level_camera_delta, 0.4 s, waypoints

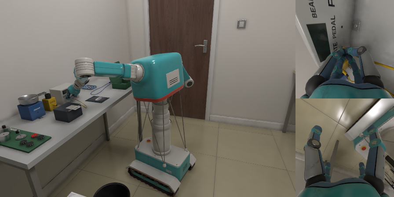R 90 788 1713, 0 100 0, -57 0 -82, 126, tips 0 -73 123, 72 0 123, 0 72 123, -72 0 123. L -596 463 1270, -69 68 23, 68 52 52, 2, tips 0 11 121, 2 0 125, 0 -5 127, -12 0 123. Base. Camera 1277, -2 36 93, 100 4 0

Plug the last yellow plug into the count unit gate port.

Ri500500500r500500500 L495501501500500500498t500476482i460500458m500549453r536500468 B500500500
